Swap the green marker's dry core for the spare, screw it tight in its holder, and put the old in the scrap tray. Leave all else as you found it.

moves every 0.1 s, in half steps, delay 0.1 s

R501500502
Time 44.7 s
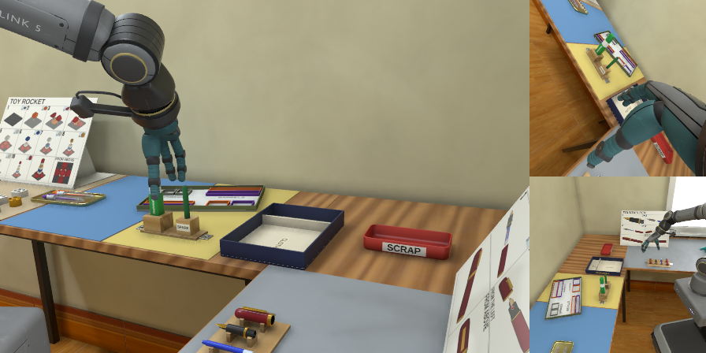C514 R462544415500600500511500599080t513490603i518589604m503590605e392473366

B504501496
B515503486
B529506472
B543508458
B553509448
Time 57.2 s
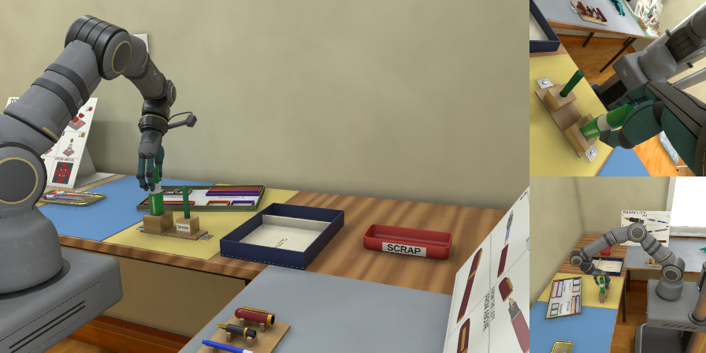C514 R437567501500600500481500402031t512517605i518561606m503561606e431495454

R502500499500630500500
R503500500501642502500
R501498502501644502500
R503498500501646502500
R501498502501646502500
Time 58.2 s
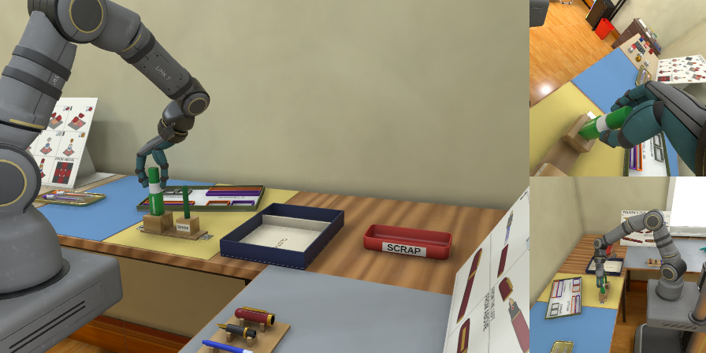C514 R437566502500600500415500552031t512517605i518561606m503562606e428481433

R503500498500646500500
R503500498500642500500
R503500498500624500500
R502500496500602500500
R503500498500586500500
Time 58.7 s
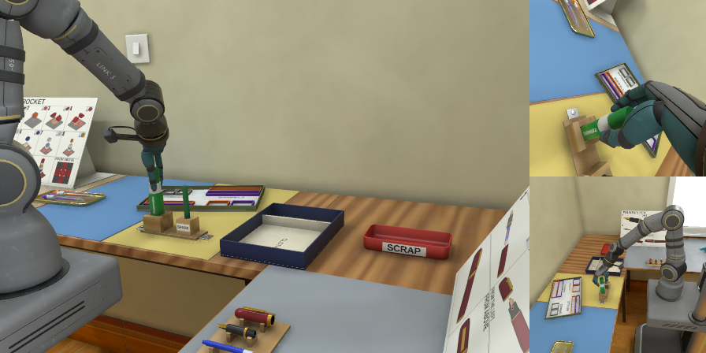C514 R437567501500600499497501600031t512517605i518561606m503562606e409474422

R502498499502578499500e450500489
R501496502502576499500
R500496503502574499500
R500498503502574499500
R501500502500580500500
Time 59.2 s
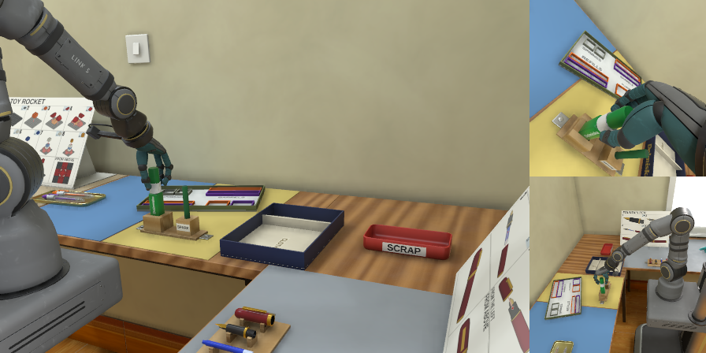C514 R437566501500600500550500587031t512517605i518561606m503562606e397474420

R502502499500600500500
R502504499500622500500
R500506500500638500500e342632606
R500506500500644500500
R500504500500646500500
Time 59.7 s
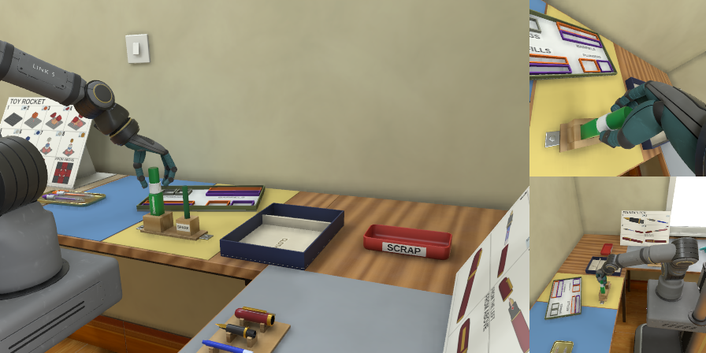C514 R437566501500600500596500527031t512517605i518561606m503562606e366488435

R502502499500646500500
R500502500500646500500
R502500499500646500500
R500500500498646501500
R500498500498646501500e604520583
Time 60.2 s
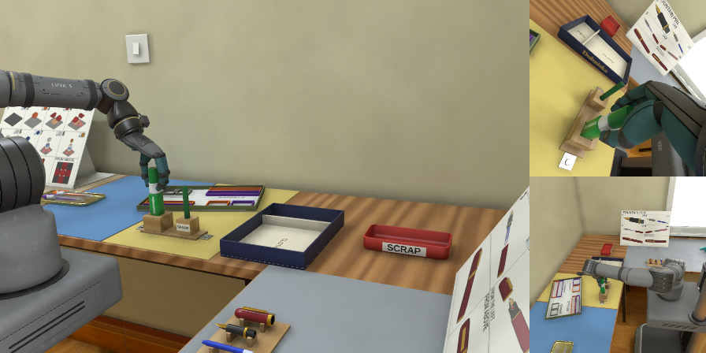C514 R437567501500600501572500430031t512517605i518561606m503562606e362511457

R500498500500646503500e620490564
R503496500501644502500e623474545
R503492500501644502500e614476532
R503492500500632500500t500505500i500494500m500495500e591486521
R501492502501596502500t500506500i500493500m500494500
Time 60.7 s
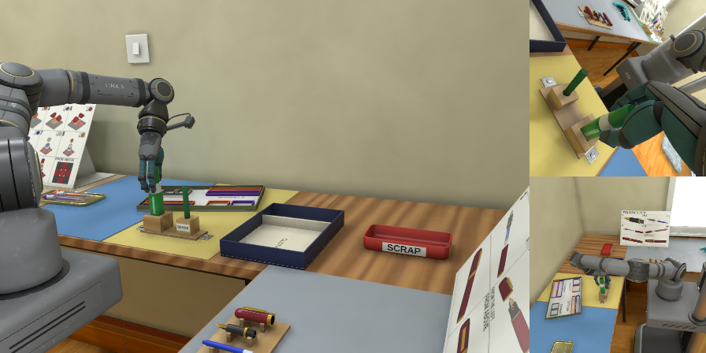C514 R437567501500600500477500403031t512517605i518561606m503561606e384512471

R503494500501554502500t500506500i500493500m500494500
R501496502501522502500t500505500i500493500m500494500
Rt501500500i500498499m500494500
Rm500494500
R502498499t501507498i499493498m500499499
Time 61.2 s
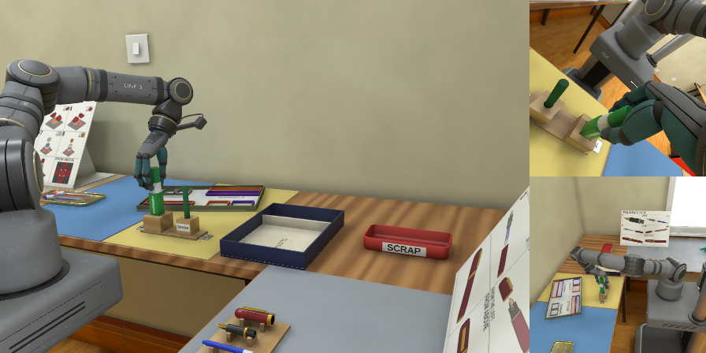C514 R437567501500600500447499415020t512520605i518555606m503553606e391511473

Rt501513497i499491498m500499498
Rt501514497i499490498
R502498499502468499500m500498499
R502498499502422499500
R500498500500382500500
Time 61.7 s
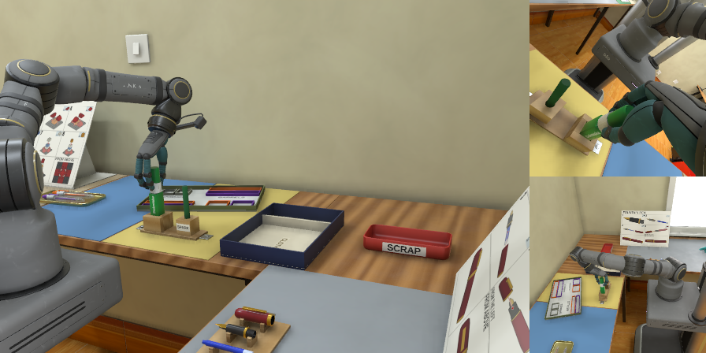C514 R437567501500600500453500412018t512522605i518554606m503553605e391511473

R502498499500362500500t501513497i500489497m500497499e422472460
R503498500500356500500t501514496i500488496
R502498499499352498500t501515496i499487496m501496499
R502498499499352498500i499487496
R502498499499352498500e436432401
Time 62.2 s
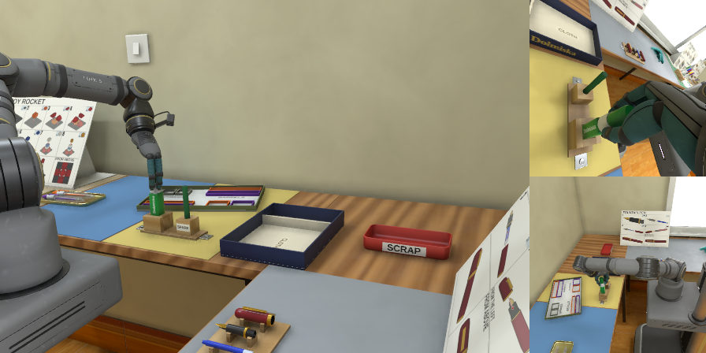C514 R437567501500600501546501411018t512523605i518554606m503552605e376506464

R502498499499352498500
R501498502499352498500t502516495
R500498500499352498500
R501498502500354500500
R502500499500354500500
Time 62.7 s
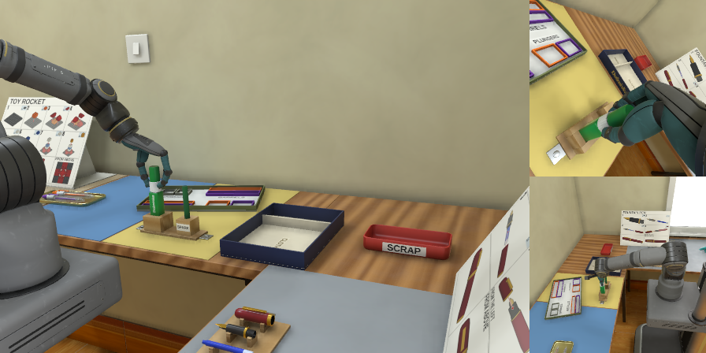C514 R437566501500600500600500495017t512523605i518554606m504552605e368491443

R500500500502354499500
R497504500502374499500
R497506500500400500500
R500506500500424500500
R502504499498436501500t501512497i499489497m500497499
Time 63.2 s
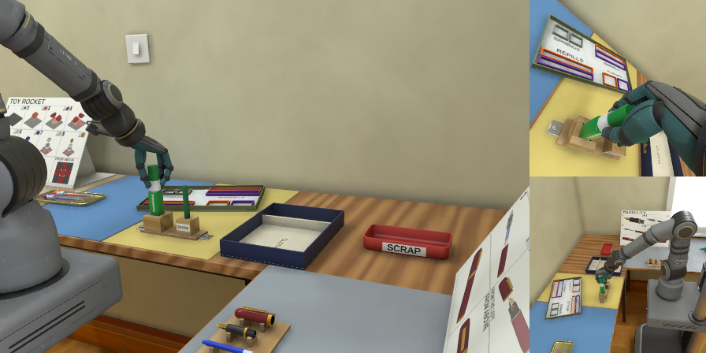C514 R437566501500600500566499575017t512523605i518554606m504552605e390475423

R502504499498440501500t501511497i499490497m500498499
R502504499498442501500
R503502500500440500500
R503500500500440500500
R502498503502438499500
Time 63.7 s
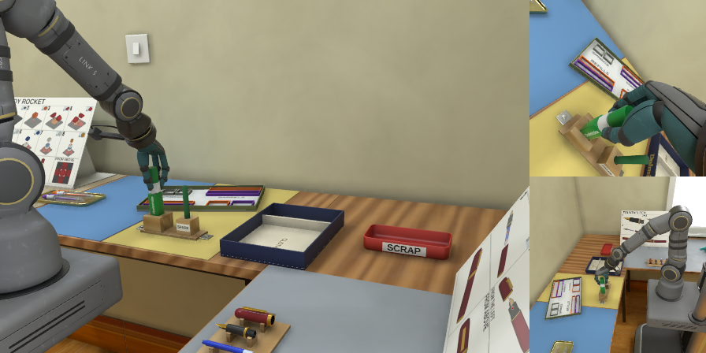C514 R437566501499600499530501596018t512522605i518554606m504552605e403473419

R502498503502434499500
R501498502502410499500
R501498502500386500500
R501498502501366502500t502513497i499489497
R503498500501356502500t502515496i499488496m500497498
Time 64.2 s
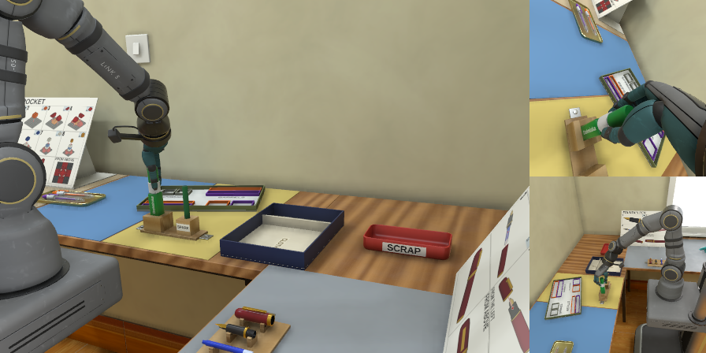C514 R437566501500600500470500595018t512522605i518554606m504552605e410474423

R503498498501354502500t502516496i499487496
R503500498500354500500e580548571
R502500499500354500500m500497499
R502500499500354500500
R502500499499354498500
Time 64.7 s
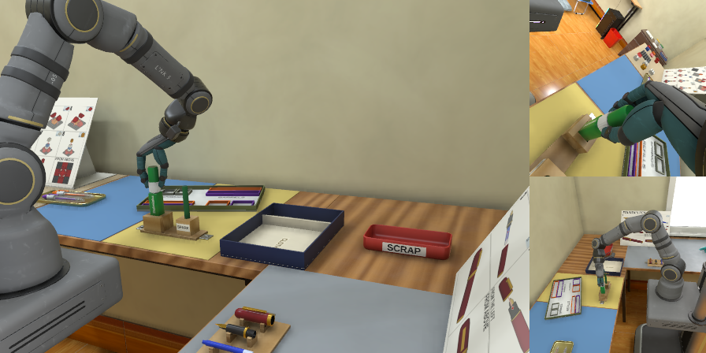C514 R437566501500600501403500523018t512523605i518554606m503552605e425482438

R502500499499354498500
R502498499499354498500
R503498500499358498500
R503498500499372498500
R501498502499388498500
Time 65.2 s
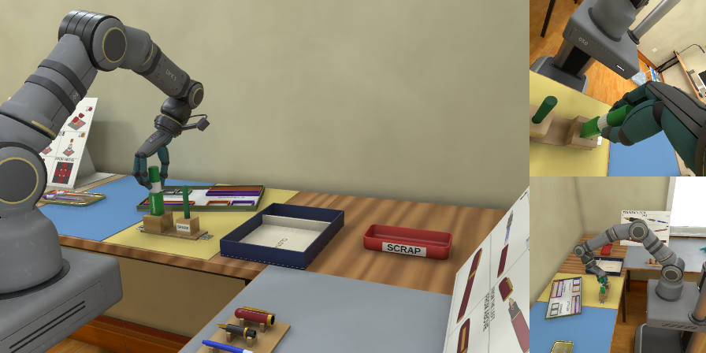C514 R437566501499600500430500429017t512523605i518554606m503552605e430492451

R500500500499402498500t501513496i499489496m500498499e498510511
R500498500500428497500t500506499i500495499m500499500e513508498
R503498500502456499500t500499500i500501500m500501500
R503498500502480499500t500499500i500501500
R501498502500490500500t500499500i500502500m500502500e510504497
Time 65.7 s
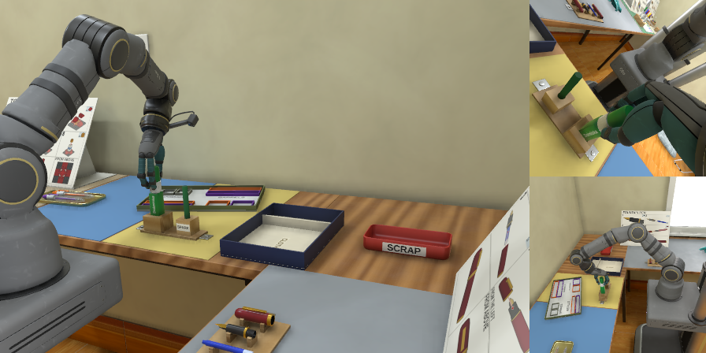C514 R437566501500600500478500402020t512521605i518555606m503553605e430494454

Rt500498500i500502500m500503500
Rt500496500i500505500m500505500
R502500499t500495500i500507499m500506500
Rt500498500i500504499m500505500
hold
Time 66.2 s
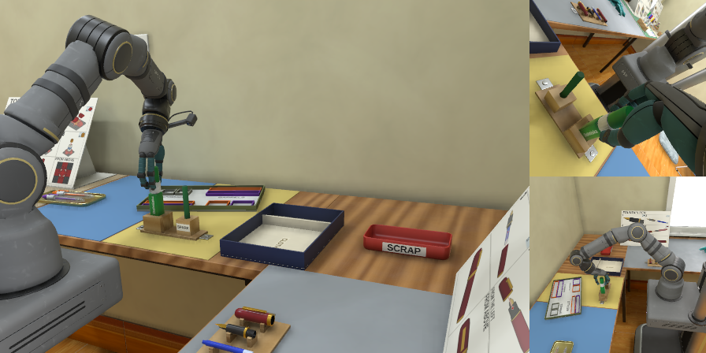C514 R437566501500600500481500402030t512517605i518561606m503559605e432495453

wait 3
R500500500
hold
hold
R500500500500546500500
R500500500500592500500
R502500499500630500500
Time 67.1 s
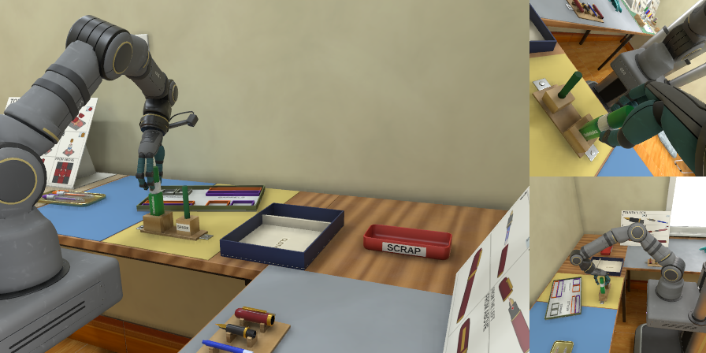C514 R437566501500600500471500404032t512517605i518562605m503561605e432495453

R502500499500642500500
R500498500501646502500
R500498500501646502500
R501498502501646502500
R501498502501648502500
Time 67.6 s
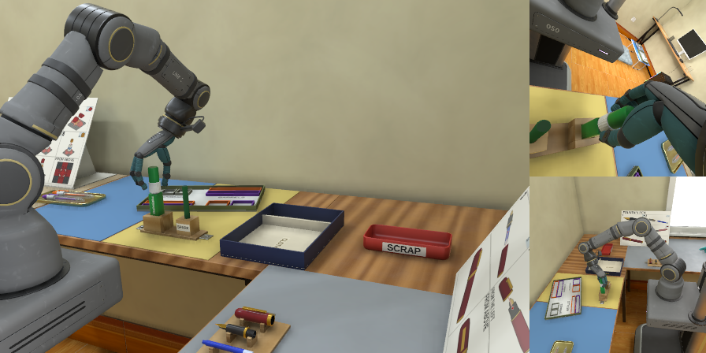C514 R437566501501600500404501472032t512517605i518562605m503561605e435491445

R503498500501648502500
R502498499501648502500
R503500498501648502500
R503500498501646502500
R503500498500646500500
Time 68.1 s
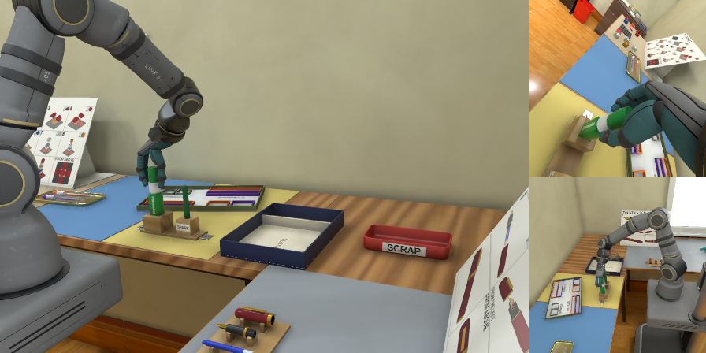C514 R437566501500600500428500569032t512517605i518562605m503561605e425479430

R503500498500642500500
R503500498500624500500
R503500498500602500500
R502500499502584499500
R502498499502576499500
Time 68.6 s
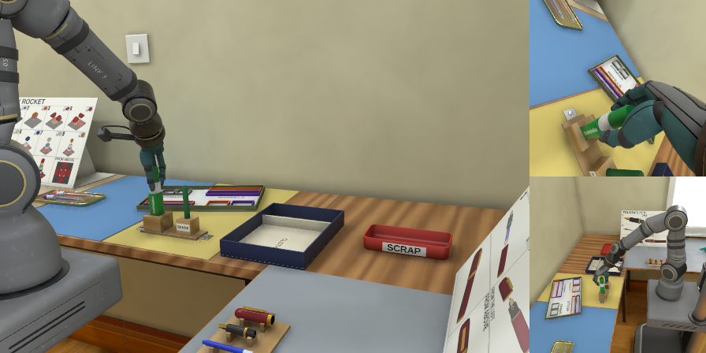C514 R437566501500600499509501600032t512517605i518562605m503561605e406474421

R498496501502572499500
R500496503502570499500
R502496503502568499500
R503500500500570500500e393524542
R502500499500588500500
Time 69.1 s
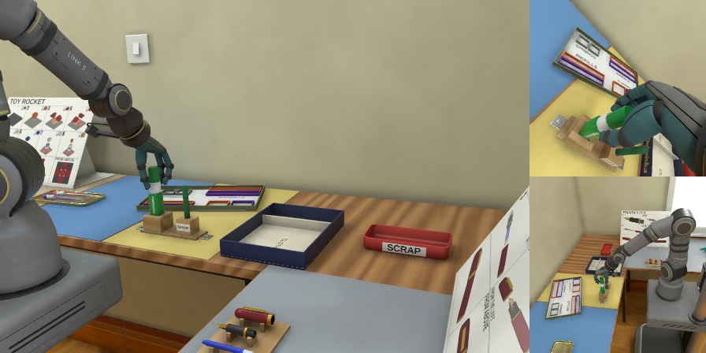C514 R437565501500600500556499583032t512517605i518562605m503561605e395474421

R500504500498614501500
R500506500500634500500
R500508500500642500500
R500506500500644500500
R500502500500646500500i500499500
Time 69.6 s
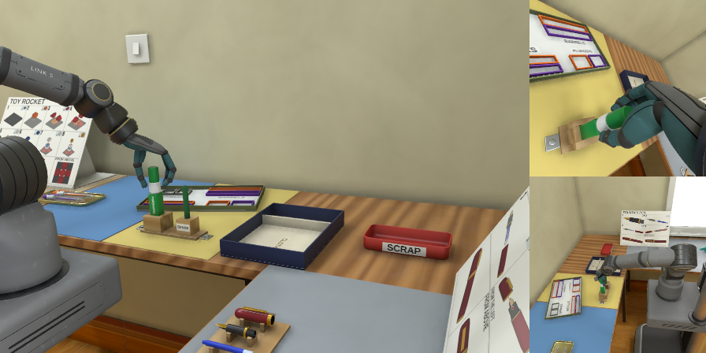C514 R437566501500600500599500514032t512517605i518562605m503561605e363492437

R500502500500646500500
R500500500500646500500
R500500500500646500500
R502498499500646500500e594532590
R502498499498646501500e613502572
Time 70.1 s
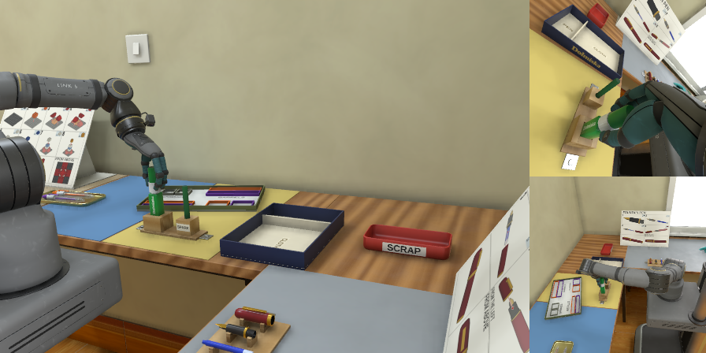C514 R437567501501600501562500422031t512517605i518561605m503561605e364512460

R503496500501644502500e623476552
R503494500501644502500e617478539
R501492502501642502500t500503500i500498500m500498500
R501492502501612502500t500507500i500494500m500495500e570494516
R501494502501570502500e542494507
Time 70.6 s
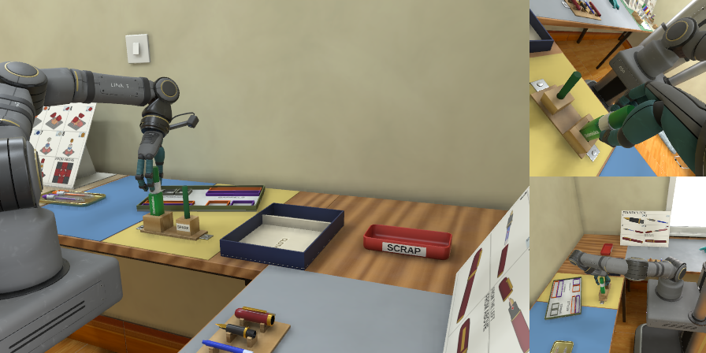C514 R437567501501600500465500406029t512518605i518560605m503560605e386512472

R503494500501532502500t500506500i500494500m500495500
R502496499t500501500i500499500m500495500
Rm500495500
Rm500495500
Rt501508498i499495499m500500499
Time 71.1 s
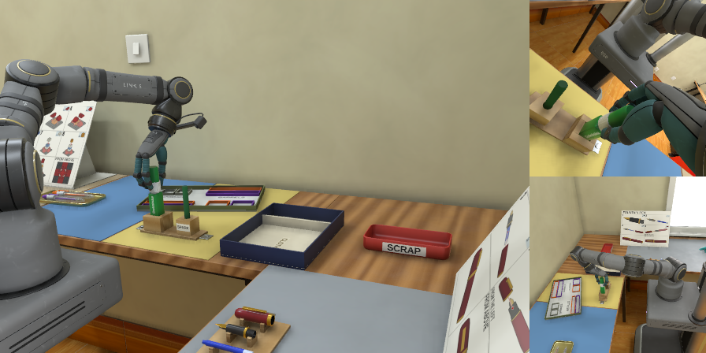C514 R437566501500600500446500416021t512521605i518556606m503553606e391511473

Rt501514497i499492498m501499499
R502498499500484500500t501513497
R502498499500444500500t501513497i500492498m500497499
R502498499500402500500
R500498500500376500500e431478468
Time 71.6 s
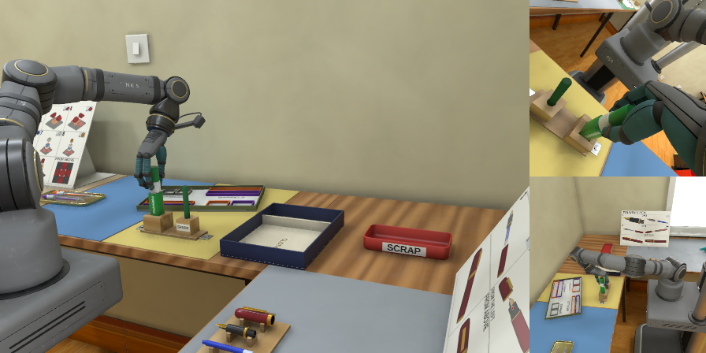C514 R437566501500600500460500408018t512524605i518555606m503554605e390511472

R502498499500366500500t502513496i499491497m500496498
R502498499500362500500t502514496i499490497m501495498
R502498499500360500500t501515495i499489497
R502498499499360498500e430442412
R502498499499360498500
